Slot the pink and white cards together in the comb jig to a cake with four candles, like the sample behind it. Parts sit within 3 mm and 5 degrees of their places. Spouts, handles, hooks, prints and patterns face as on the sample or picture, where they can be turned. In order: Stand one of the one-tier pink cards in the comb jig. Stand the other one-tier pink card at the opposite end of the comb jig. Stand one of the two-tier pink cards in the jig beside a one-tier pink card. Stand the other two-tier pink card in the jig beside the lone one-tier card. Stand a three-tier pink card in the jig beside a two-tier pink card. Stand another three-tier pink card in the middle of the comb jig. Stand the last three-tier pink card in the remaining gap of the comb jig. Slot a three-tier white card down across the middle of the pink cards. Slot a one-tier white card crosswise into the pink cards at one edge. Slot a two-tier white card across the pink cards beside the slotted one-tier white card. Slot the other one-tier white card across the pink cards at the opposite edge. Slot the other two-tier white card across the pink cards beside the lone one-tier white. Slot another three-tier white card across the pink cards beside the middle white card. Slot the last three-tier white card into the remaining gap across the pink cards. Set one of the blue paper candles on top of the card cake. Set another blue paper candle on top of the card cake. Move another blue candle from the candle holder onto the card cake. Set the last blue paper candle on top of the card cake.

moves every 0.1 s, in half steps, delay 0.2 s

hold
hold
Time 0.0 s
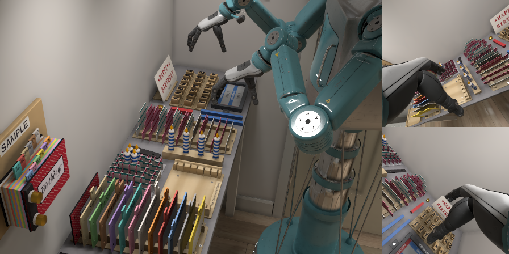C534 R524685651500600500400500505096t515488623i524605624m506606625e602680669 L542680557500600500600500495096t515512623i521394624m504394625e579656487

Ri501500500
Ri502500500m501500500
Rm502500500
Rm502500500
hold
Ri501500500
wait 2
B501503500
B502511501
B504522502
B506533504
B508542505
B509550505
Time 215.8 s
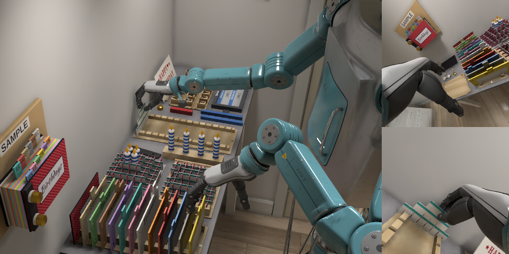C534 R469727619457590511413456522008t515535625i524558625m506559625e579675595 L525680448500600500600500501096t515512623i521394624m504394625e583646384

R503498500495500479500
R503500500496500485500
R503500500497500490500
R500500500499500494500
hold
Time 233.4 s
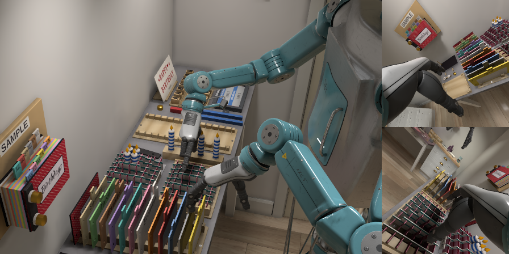C534 R509718535496599485475485404072t515488623i515606624m506544575e577673598 L525680448500600500600500501096t515512623i521394624m504394625e583646384

R508460513504508498500t500512500i500487500
R521458530507512497500t500511500i500489500
R537466551508516496500t500513500i500488500
R552480572509518494500t500512500i500488500
R560492582511518495500t500510500i500488500
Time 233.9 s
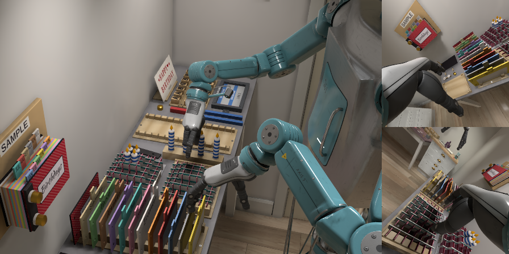C534 R511710538496599489469488406042t515508624i515587625m506544574e579671603 L525680448500600500600500501096t515512623i521394624m504394625e583646384

R558502583511518495500t500499500i500499500
R556508579511518495500t500503499i500495499m500500499
R548518564508512496500t500502500i500495500m501500500
R533530543504506498500t500504500i500495500m500500501
R517534524t500501500i499500500m500500501
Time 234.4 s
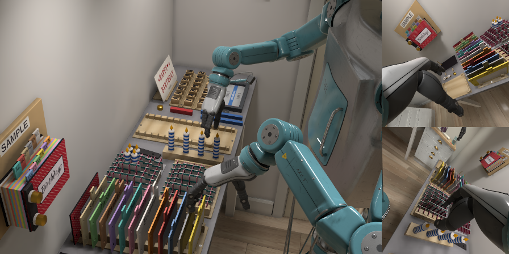C534 R527708561499600499452499412024t515520624i515573625m506544574e595665620 L525680448500600500600500501096t515512623i521394624m504394625e583646384

R506528512t500506499i500495499m500500499
R500518503t500501500i500499500m500500499
R500510500t500503499i501496499m500500499
Rt500499500i500501500m500500501
hold
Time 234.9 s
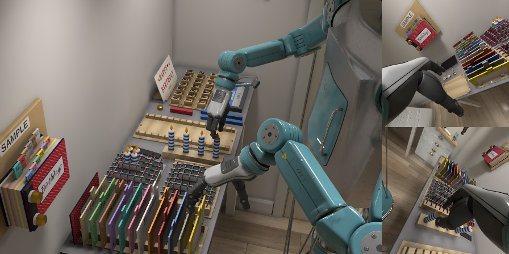C534 R531715565500600500451500413017t516524624i515569625m506543574e602663623 L525680448500600500600500501096t515512623i521394624m504394625e583646384

Ri499502501
hold
R501506498
R503512500
R503520500
R501522498
R500520500
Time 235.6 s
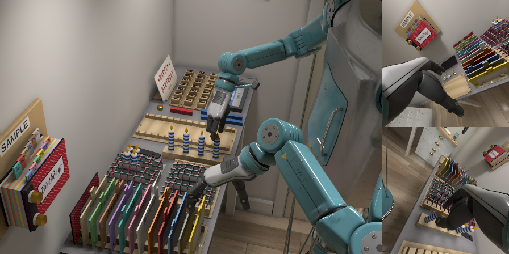C534 R531717565500600500451500413018t516524624i515570626m507543574e602663623 L525680448500600500600500501096t515512623i521394624m504394625e583646384

R500516500t499502501i500496500
Rt499504501i500494500
R500502500t500504500i500494500
Rt500506500i500494500
Rt500505500i500494500
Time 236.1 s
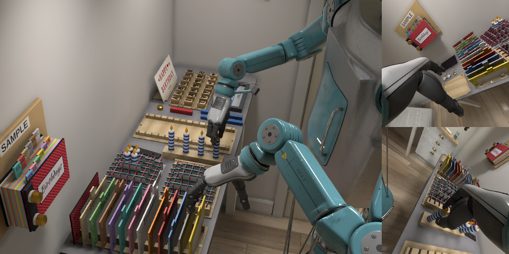C534 R531721565500600500451500413015t515526625i515567626m507543574e602665622 L525680448500600500600500501096t515512623i521394624m504394625e583646384

Rt500505500i501494500
Rt500501499i500497499
Rt501505498i501494498m500500499
R500496500t501510497i502491497m500500497
R500488500t501512497i502490497
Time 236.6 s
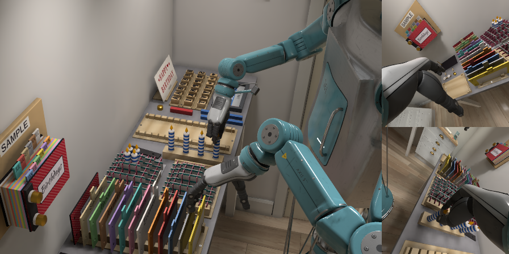C534 R531721565500600500451500413007t515530625i515561626m507543574e602665622 L525680448500600500600500501096t515512623i521394624m504394625e583646384

R500474500m500500497
R500460500i501489496m500500497
R500444500m500500497
R500430500m500500497
R500418497
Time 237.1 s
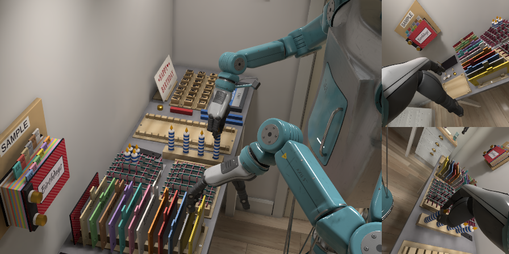C534 R531714565500600500451500413006t515531624i516560625m507544570e602663623 L525680448500600500600500501096t515512623i521394624m504394625e583646384

R496408495i502490497m500500497e477480511
R488410479
R477420457m500500497
R469444434
R460472418m500501498
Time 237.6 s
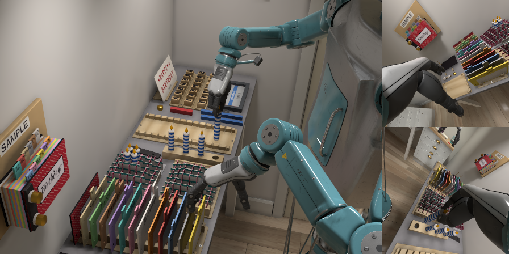C534 R530692562500600500451500413006t515531624i516560625m507544566e597658626 L525680448500600500600500501096t515512623i521394624m504394625e583646384

R455492409
R453498408
R457506413500500500500
R462518422
R473530441
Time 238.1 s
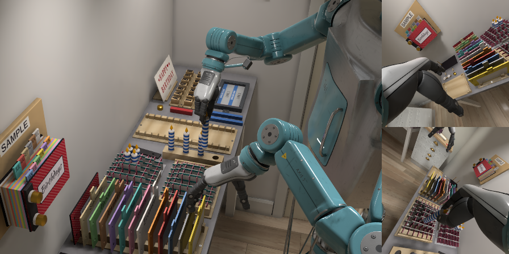C534 R518687540500600500451500413006t515531624i516560625m507545564e577664611 L525680448500600500600500501096t515512623i521394624m504394625e583646384

R483540466
R492538484
R498530496
R500518500
hold
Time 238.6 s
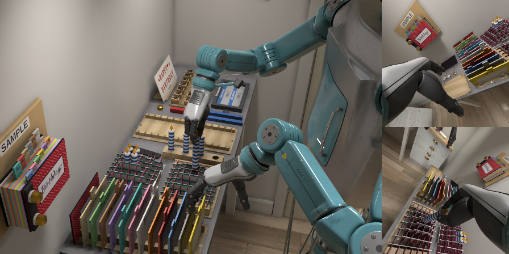C534 R513695529501600500451500413006t515531624i516560625m507545564e570668599 L525680448500600500600500501096t515512623i521394624m504394625e583646384

hold
R500500500
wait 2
R501508498
R500516497502500501500
R500522497
R500526500
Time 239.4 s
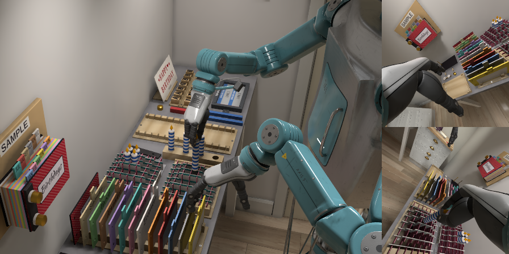C534 R513697529500600500451500413006t515531624i516560625m507545564e571669599 L525680448500600500600500501096t515512623i521394624m504394625e583646384

R500534500
R500544500
R500552500
R502556501
R500550500t502511497i501490497m500500499
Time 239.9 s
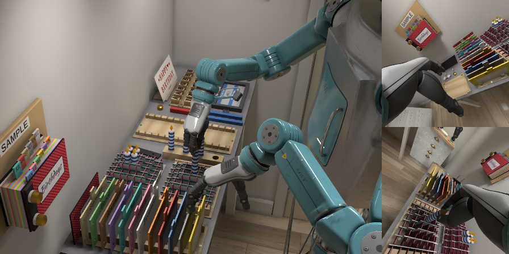C534 R513705528500600501451501413006t515531624i516560625m507545564e574671598 L525680448500600500600500501096t515512623i521394624m504394625e583646384

R500542500
R500532500
R500522500
hold
hold
